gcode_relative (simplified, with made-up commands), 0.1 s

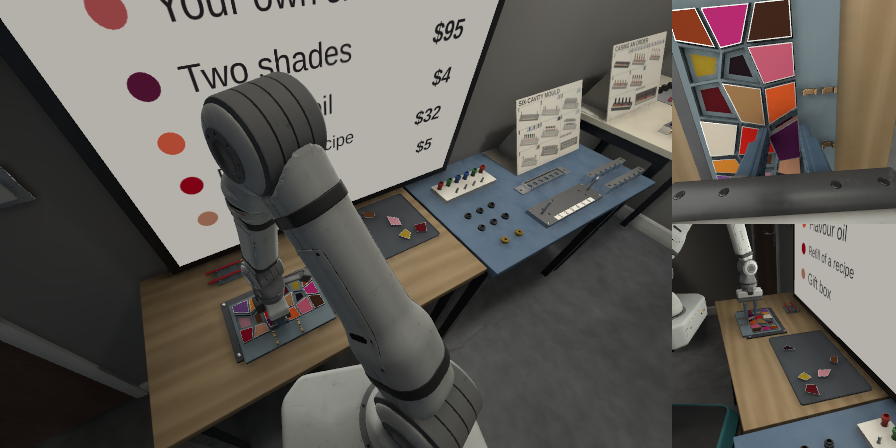R 354 231 42, 0 0 -100, -95 -32 0, 32. Base. Camera 1 137 774, 66 -11 -74, -17 -99 0

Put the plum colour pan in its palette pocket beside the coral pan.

G91 G1 X-0.1 Y-0.4 Z-3.2 A0.0 B-0.2 C0.0 S0.0
